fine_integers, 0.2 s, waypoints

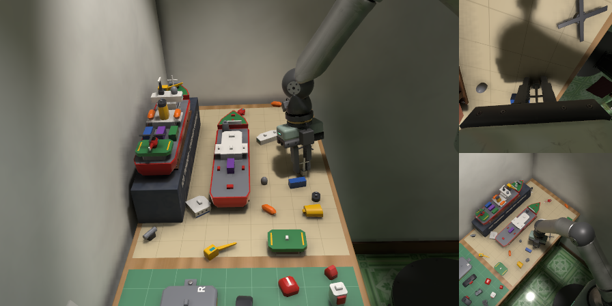R 533 -29 17, -6 16 -98, -93 -37 0, 21. Camera 660 850 649, 6 -83 -55, -100 -3 -6
53279,-2887,1740,-25082,17090,2206,2090

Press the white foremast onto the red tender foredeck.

53236,-2867,1569,-25080,17085,2178,2090
